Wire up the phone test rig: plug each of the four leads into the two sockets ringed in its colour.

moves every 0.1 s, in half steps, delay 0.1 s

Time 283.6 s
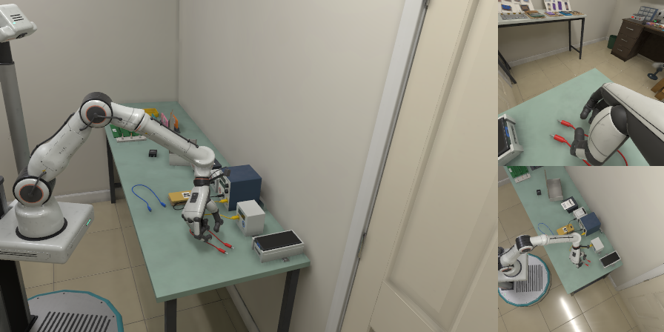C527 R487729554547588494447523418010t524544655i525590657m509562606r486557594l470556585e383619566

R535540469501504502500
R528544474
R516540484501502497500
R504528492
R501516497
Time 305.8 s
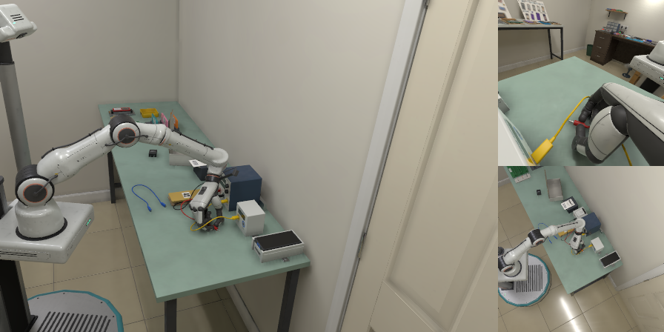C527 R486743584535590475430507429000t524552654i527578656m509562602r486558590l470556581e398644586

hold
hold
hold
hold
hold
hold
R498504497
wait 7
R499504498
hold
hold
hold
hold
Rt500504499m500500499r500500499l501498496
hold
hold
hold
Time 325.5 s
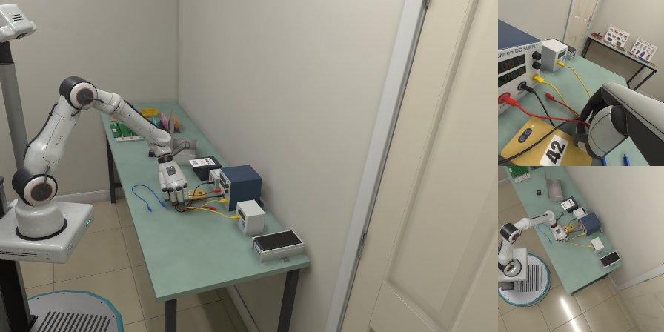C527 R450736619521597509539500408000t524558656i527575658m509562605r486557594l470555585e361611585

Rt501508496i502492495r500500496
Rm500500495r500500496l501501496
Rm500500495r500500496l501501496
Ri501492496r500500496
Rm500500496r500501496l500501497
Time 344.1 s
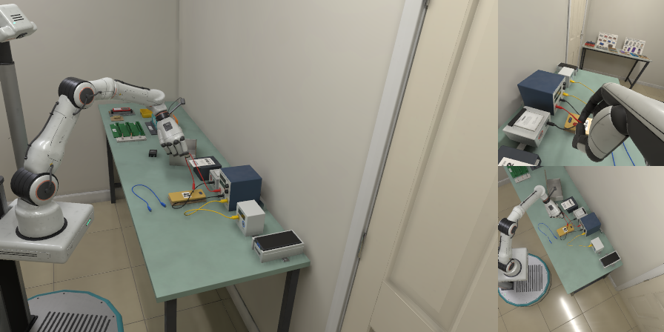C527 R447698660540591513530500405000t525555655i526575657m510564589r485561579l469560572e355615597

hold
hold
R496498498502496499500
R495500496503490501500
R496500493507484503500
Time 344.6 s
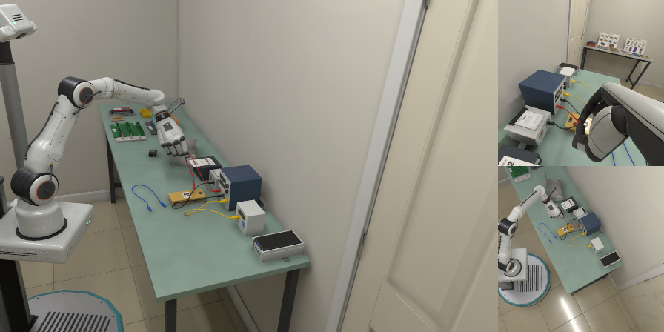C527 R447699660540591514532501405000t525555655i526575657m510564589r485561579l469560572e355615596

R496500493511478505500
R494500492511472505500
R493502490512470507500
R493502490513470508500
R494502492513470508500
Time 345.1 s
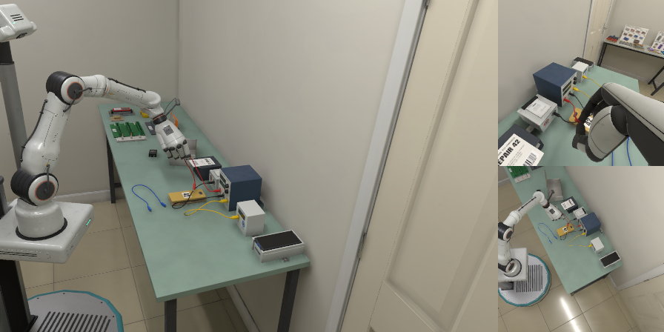C527 R446700659530590531553511416000t525555655i526575657m510564589r485561579l469560572e350608586

R492504491512470507500
R491510490510468508500
R488514489509468510500
R485518488508470509500
R482520488507474507500
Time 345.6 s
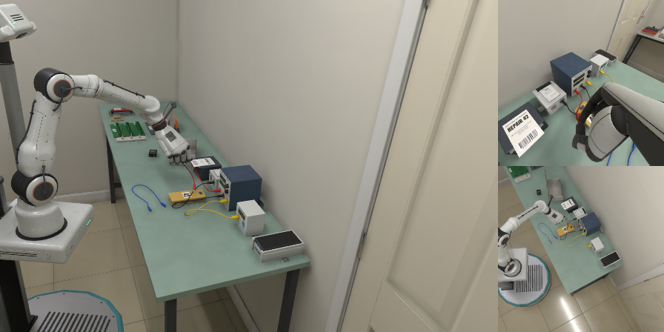C527 R442703658511588546574523437000t525555655i526575657m510564589r485561579l469560572e346603574

R482522488507476507500
R483520490504480507500
R487516492503486505500
R491510494502492503500
R496504493501494502500
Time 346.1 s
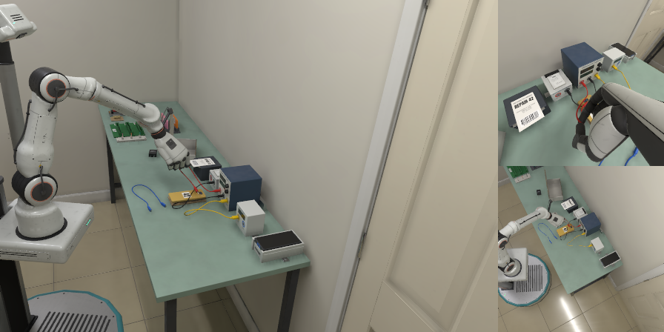C527 R437709657497586550583530453000t525555655i526575657m510564589r485561579l469560572e344602569

R498500497
hold
hold
R504490495498504501500
R513482491498510504500
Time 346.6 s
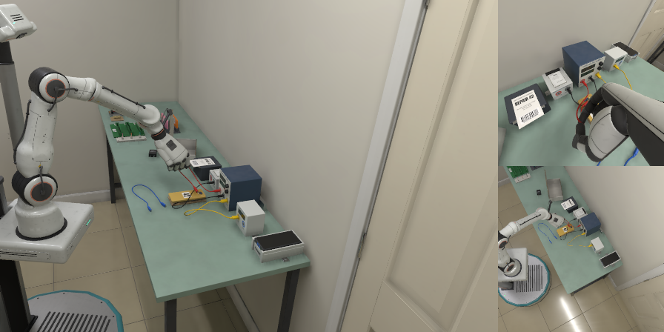C527 R437710656496586550583531454000t525555655i526575657m510564589r485561579l469560572e344601569

R526468485499518506500
R535460481498524508500
R541452479497526509500
R544450480497528509500
R543450481498528511500
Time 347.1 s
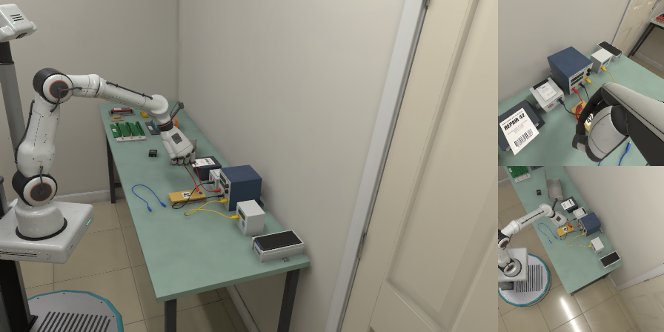C527 R446700652500587549570535438000t525555655i526575657m510564589r485561579l469560572e347602570

R539454486499524513500
R533462495500518514500
R519474504501512516500
R505490511501506512500
R492504517501502504500
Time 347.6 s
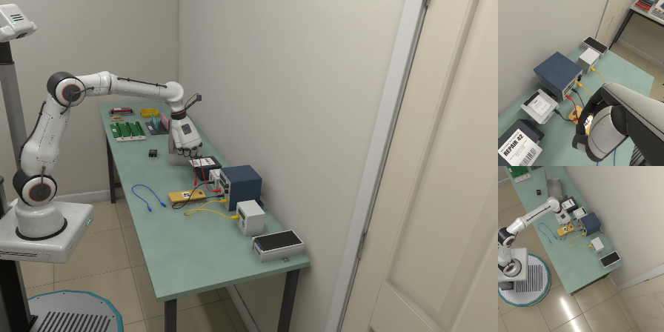C527 R454690650498587549552543426000t525555655i526575657m510564589r485561579l469560572e355606575

R485510520
R483510518
R486512515
R484512516
R484512516
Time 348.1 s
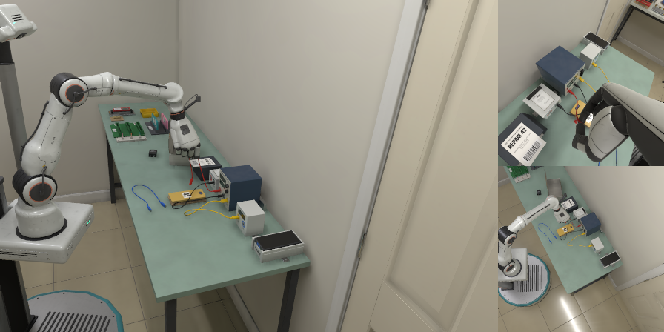C527 R451694656497587549552543426000t525555655i526575657m510564589r485561579l469560572e356607578

R486512515
R486510512
R490506509
R495502503
hold
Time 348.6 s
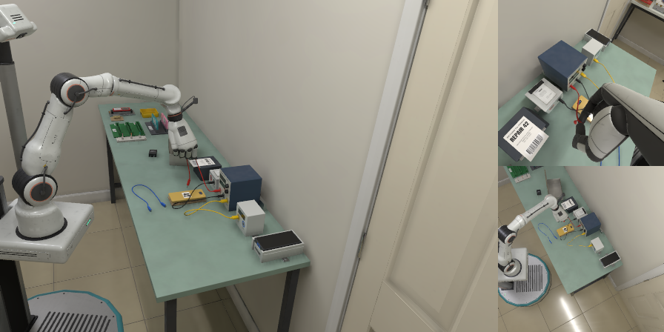C527 R448697660497587549552543426000t525555655i526575657m510564589r485561579l469560572e356607579

hold
hold
hold
hold
hold
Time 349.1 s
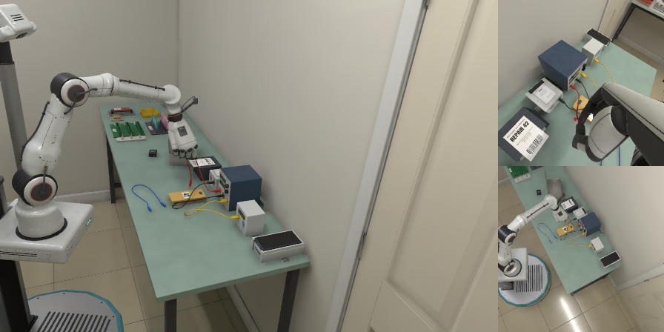C527 R448697660497587549552544426000t525555655i526575657m510564589r485561579l469560572e356607579

hold
hold
hold
hold
hold
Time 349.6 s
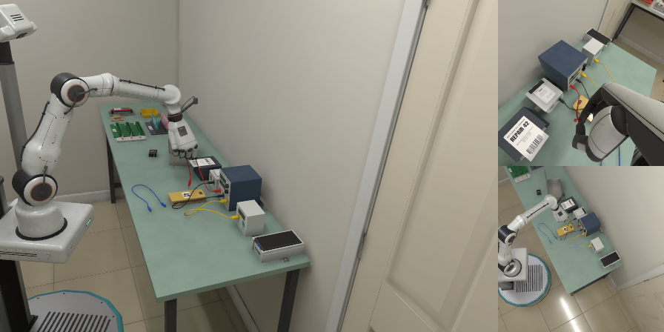C527 R448697660497587549552544426000t525555655i526575657m510564589r485561579l469560572e356607579

hold
hold
hold
hold
hold
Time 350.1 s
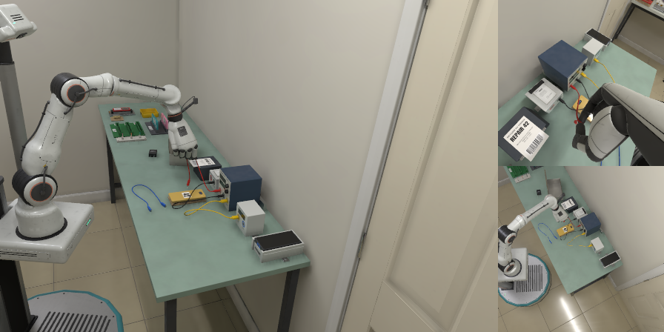C527 R448697660497587549552544426000t525555655i526575657m510564589r485561579l469560572e356607579

hold
hold
hold
hold
hold
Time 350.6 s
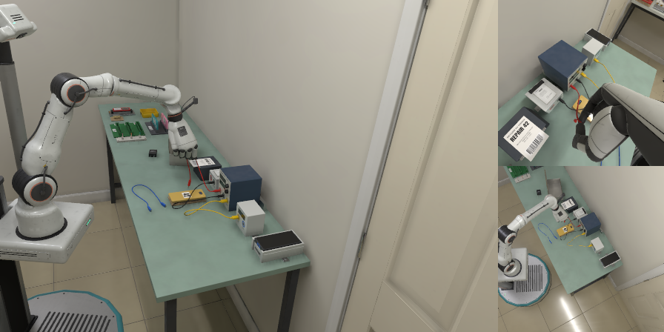C527 R448697660497587549552544426000t525555655i526575657m510564589r485561579l469560572e356607579

hold
hold
hold
hold
hold
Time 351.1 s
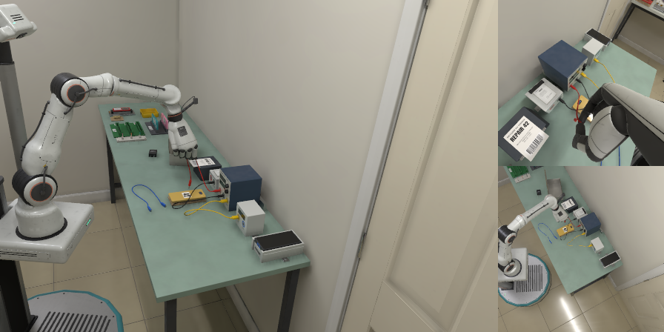C527 R448697660497587549552544426000t525555655i526575657m510564589r485561579l469560572e356607579

R496502505
R496508512500498500500
R495512518
R496514519500498500500
R495516518500496500500
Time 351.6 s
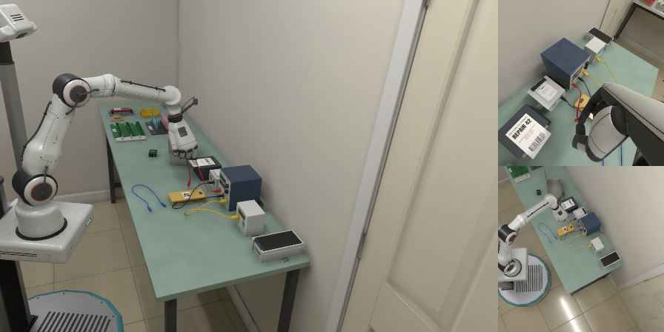C527 R448699663496587549552543427000t525555655i526575657m510564589r485561579l469560572e357608581

R493516514
R483516504501498497500
R474516491499498496500
R469514480498498494500
R468514474497498492500
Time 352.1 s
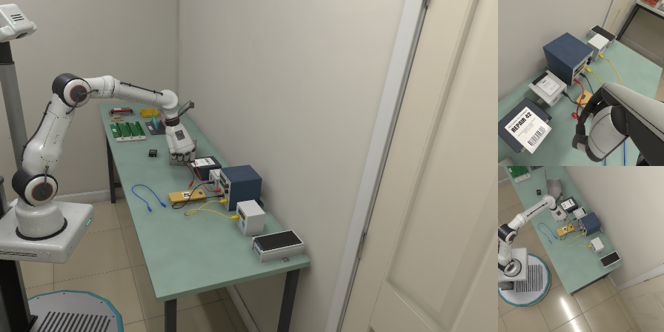C527 R444704664497587548555542428000t525555655i526575657m510564589r485561579l469560572e356608582

R465514470496498493500
R467516469496498493500
R470520470496500493500
R470526467494502492500
R472528466493502490500
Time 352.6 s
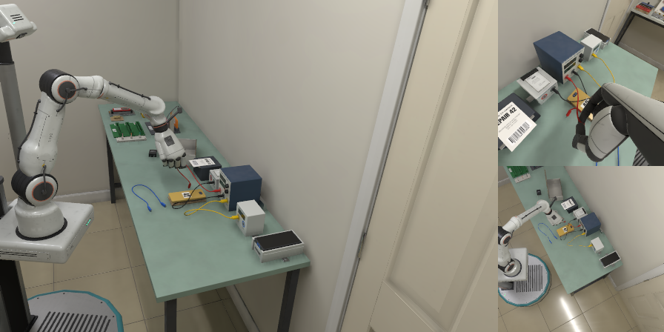C527 R436710656503589545559536427000t525555655i526575657m510564589r485561579l469560572e349604576

R471530464495502489500
R473534467495502489500
R477538472492502488500
R482544476491500490500
R484546480491500490500
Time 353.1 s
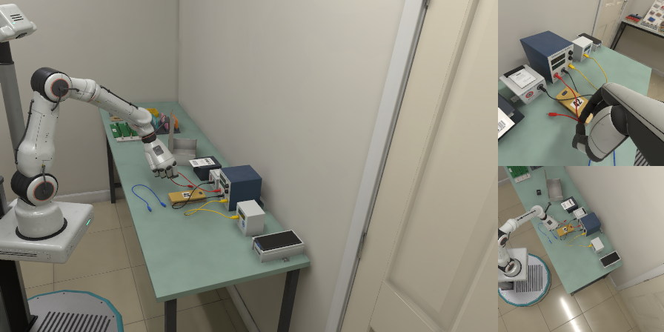C527 R430720648513591540561525425000t525555655i526575657m510564589r485561579l469560572e344602573

R488544482492502491500
R487540485492502491500
R491528487494500492500
R493518490497500495500
R497508495
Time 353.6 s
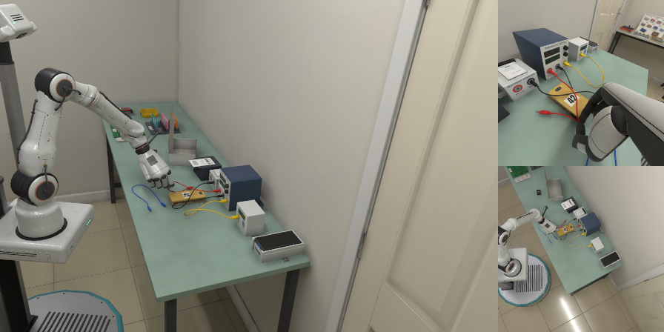C527 R427730644521592534562514423000t525555655i526575657m510564589r485561579l469560572e345604578

hold
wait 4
R501498497
hold
hold
hold
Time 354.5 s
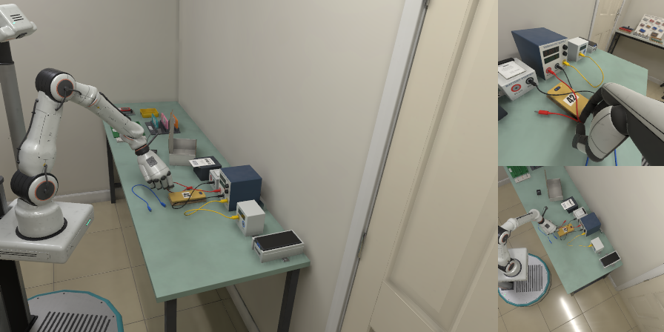C527 R427731644521592533562514423000t525555655i526575657m510564589r485561579l469560572e345604578

R500498500496500498500t500506497i501495497m500499501r500500501l501499501
R502498503494500494500t500499498i500503498m500497505r500498506l501499502
R503500505490500492500t500491499i499511499m499498513r501497512l502495507
R503502505488500489500t499489500i498513500m499499509r500499508l501497511
R506502508485500488500t500490501i499511501r500499504l501498509
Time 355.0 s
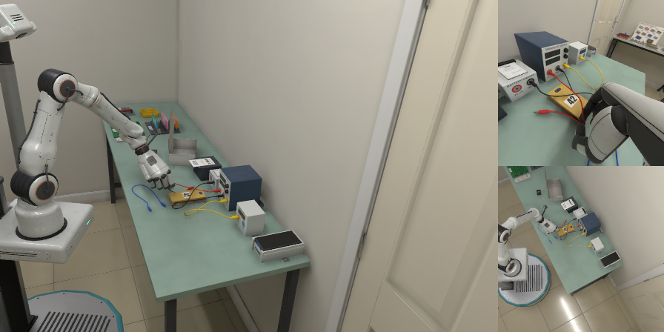C527 R428731644525593528562507422000t525551654i526582656m509561598r486558588l470556577e346605581

R507502510485500488500m500500503r500500503
R509500510488500489500i500501500m500500503r500499504l500500502
R511500509491500490500m500500503r500500503
R512498507493500493500m500500503r500499502
R512496504497500495500t500501500m500500503r500500501
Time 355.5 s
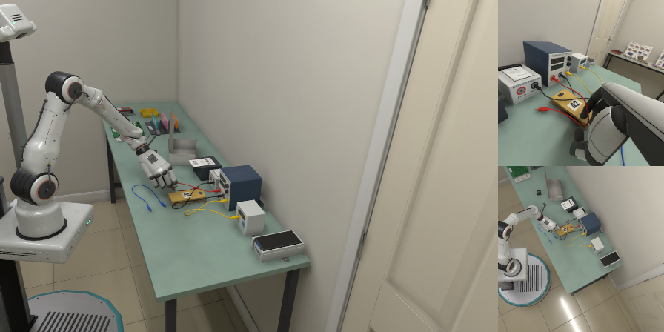C527 R431731647534593517562491422011t525543654i525590657m509561603r486557593l469556585e348609589

hold
hold
R499498498500500500500
hold
hold
R499498496499504498500
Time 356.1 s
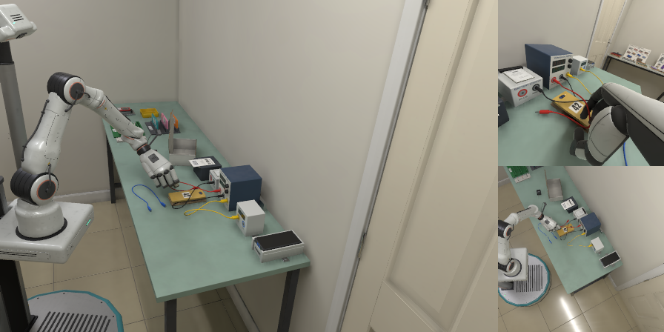C527 R433731647535592516562490422010t525544654i525590657m509561605r486557594l469556585e349610591

R500498493499508498500
R500500493496516498500
R500500490495524496500
R503500486492530496500
R503492483492530496500
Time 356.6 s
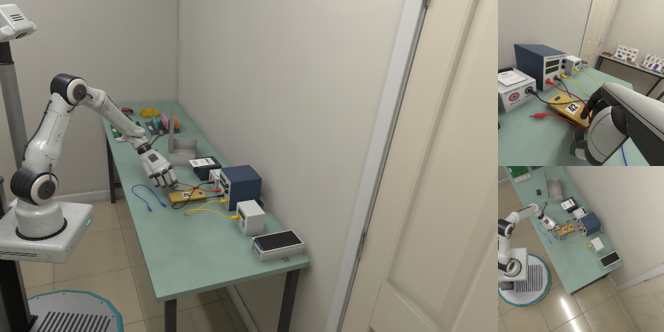C527 R433731645538592509553487416010t525544654i525590657m509561605r486557594l469556585e350612594

R501470487493524497500
R502446492496516498500
R503430501502504499500
R504432507506492501500
R508456516511482502500
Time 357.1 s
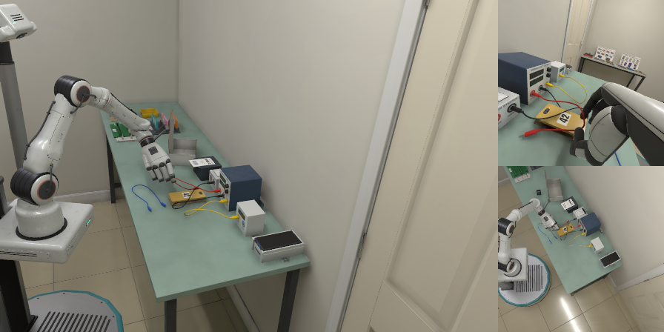C527 R434721643541591499536482409010t525544654i525590657m509561605r486557594l469556585e351613596

R513488523517476503500
R515502526519472504500
R513504527519472504500
R516508528514474503500
R521512527508476502500
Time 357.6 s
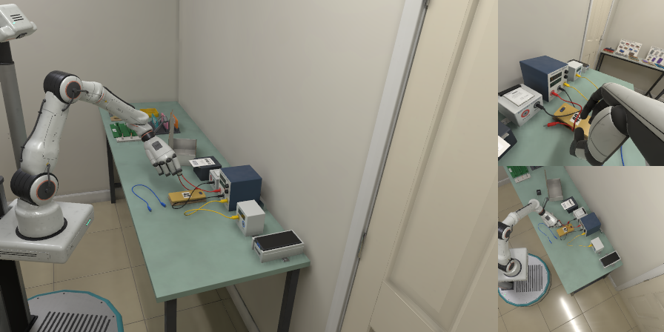C527 R437716650536591520556496417010t525544654i525590657m509561605r486557594l469556585e348607586

R521514524504480502500
R518514519503482501500
R512510511502488499500
R506506506502494499500
hold
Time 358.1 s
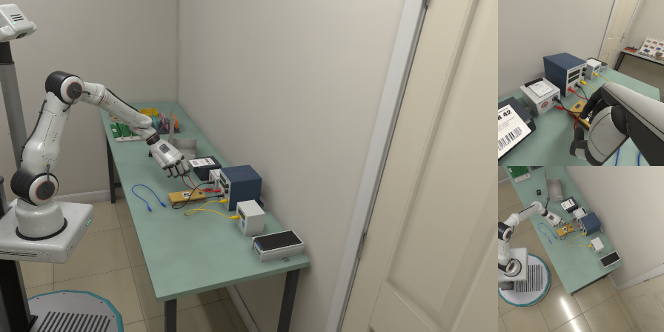C527 R442720657530591529570500428010t525544654i525590657m509561605r486557594l469556585e350608586

R500500500500498500500
hold
hold
R495498496500504500500t500502500i500497500
R489498495500510500500t500502499i500497499
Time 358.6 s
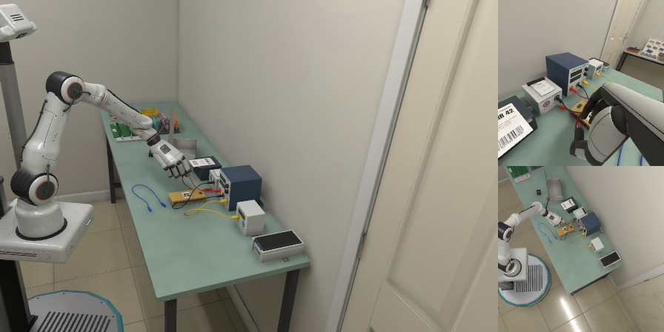C527 R442721657530591530571500429010t525544654i525590657m509561605r486557594l469556585e350608586

R481498496502518499500t501509497i502491496m500501497r500500497l501500497
R475498495500526500500t499500500i500498499m500501500r500499500l501500500
R472496495500532500500t500506498i501493497m500500498r500500498l501500498
R471498493500534500500t499497502i499503502m500500502r500500502l500500502
R475502495500534500500m500500502l500500501
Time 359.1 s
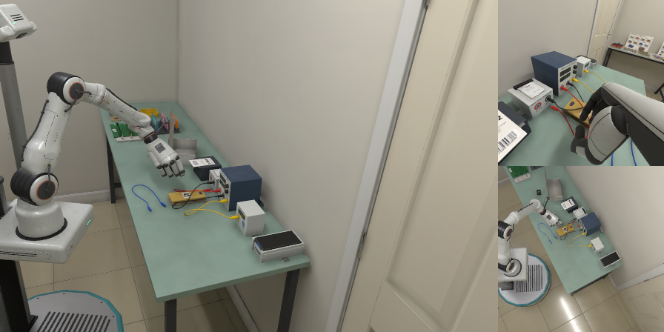C527 R438720656535590524556500417003t525549653i526584655m509562604r486557593l470556584e349610590

R482504498500536500500
R488508501498536501500
R495512503499536503500
R499512503501534502500
R501512502500534500500
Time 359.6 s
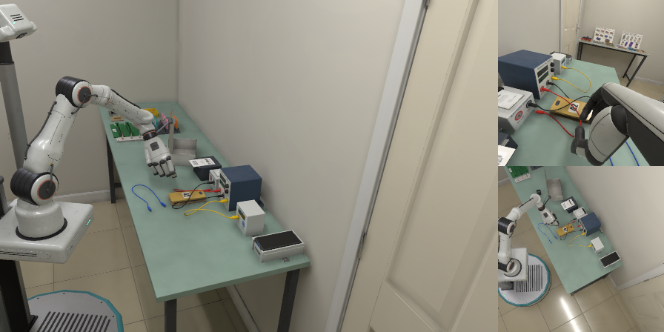C527 R433722656541591511525500403005t524547655i525586656m509562606r486557594l470556584e353616600

R499512503500534500500
R501514504500534500500
R499512503500530500500
R501510502500526500500
R501506502500522500500
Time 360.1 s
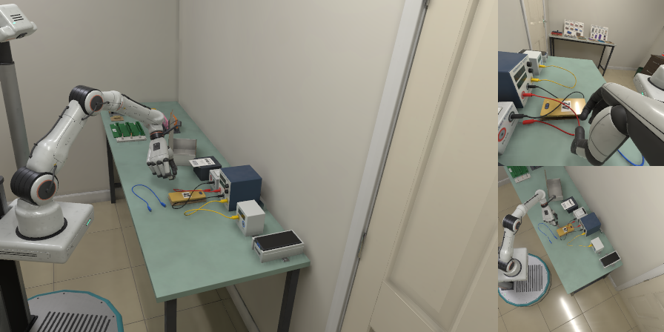C527 R434726656542591497493500400006t524547655i525586656m509562606r486557594l470556584e359626609

R500504500500516500500
R500502500500510500500
R500502500502506499500
R499500498
hold
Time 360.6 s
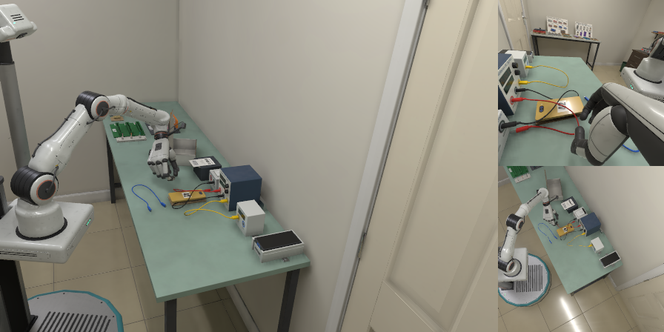C527 R434727656542590491479500402006t524547655i525586656m509562606r486557594l470556584e362632613

hold
hold
R506500498501504502500
R516504499501510502500
R532510500498520501500
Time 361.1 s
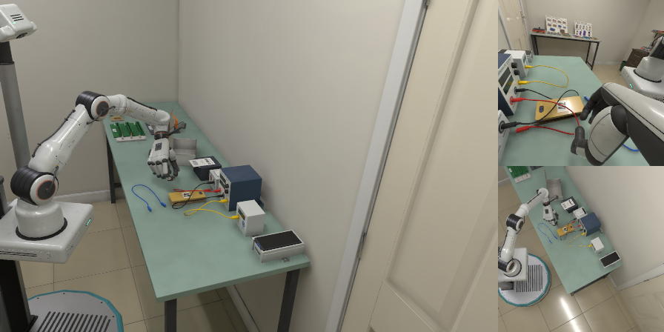C527 R434727656541591491478501402006t524547655i525586656m509562606r486557594l470556584e363632613

R542516501498526501500
R549520501500530500500
R550522500500530500500
R541532496500526500500
R530540494501520497500
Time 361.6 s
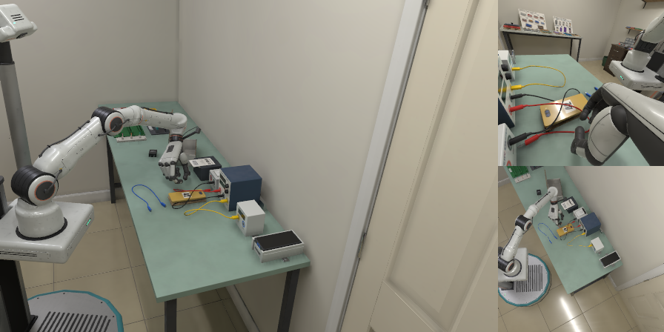C527 R445732656536591481455499411006t524547655i525586656m509562606r486557594l470556584e375651618

R517542493501514497500
R510536493501510497500
R506528494502506499500
R505516497502504499500
R501506497
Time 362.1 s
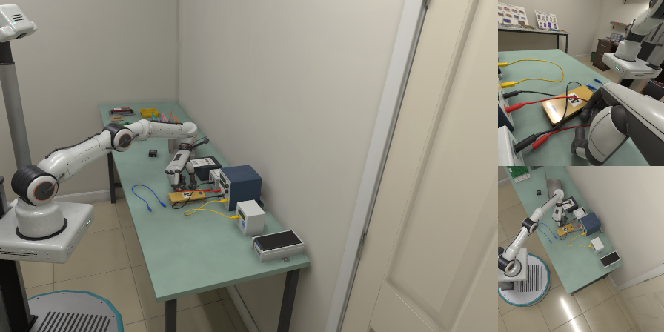C527 R450742655534591476443499418006t524547655i525586656m509562606r486557594l470556584e381666620

R499500498
hold
hold
Rt500505500i500496500
hold
Ri501496500
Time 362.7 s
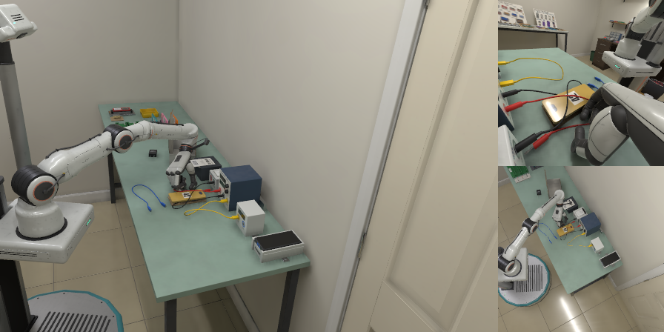C527 R451743655534591476442500418004t525548654i525585656m509562606r486557594l470556584e381667620

Rt500503500i501495500
hold
Rt500502500i500495500
Rt499503500i500495500
Ri500495500
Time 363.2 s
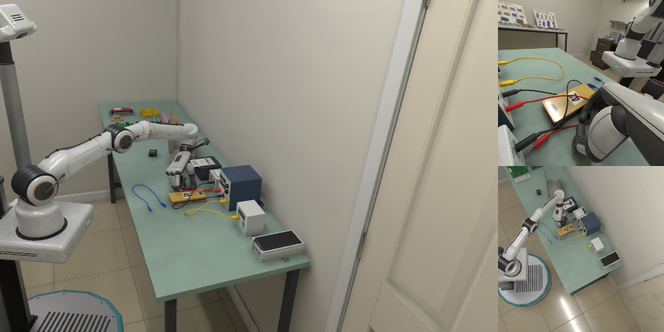C527 R451743655534591476442500418000t525554654i526579657m509562605r486557594l470556584e381667620

Rt499503501
R498500497t500503501i501496500
Rt500504500i501495499
Rt500504500
Rt500500499i500499499
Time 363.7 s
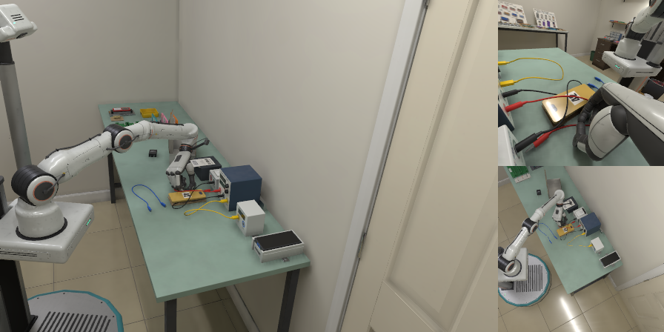C527 R450743655534591476442500418000t525557655i527574658m509562605r486557594l470556584e381667620

Rt500505497i501495496m500500498r500500498l500500499
R498500497t501509495i502491494m500499495r500500496l501500496
Rt501512494i502488493r500500496
Rm500500495r500500496l501501496
Rm500500495r500500496l501501496
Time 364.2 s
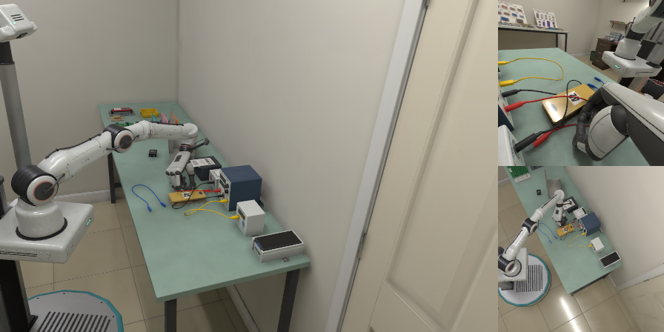C527 R450743655534591476442500418000t525557654i527574657m509561601r486557590l470556581e381667620

Rr500500496
R499500498m500500496r500501496l500501497
Rm500500496r500501496l500501497
Rm500500496r500501496l500501497
R498500497m500500496r499501496l500501497
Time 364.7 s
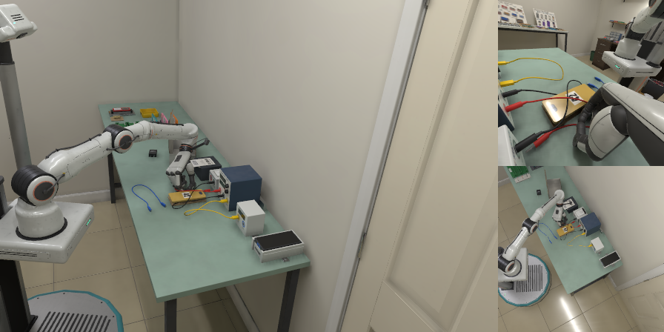C527 R451743655534591476442500418000t525557655i527574657m509561595r486557584l470557576e381667620

Rm500501497
Rr499502498l500501498
R498500497500498500500m500502498l500501499
R496498498500494500500r500502499
R493496500500486500500r500502499
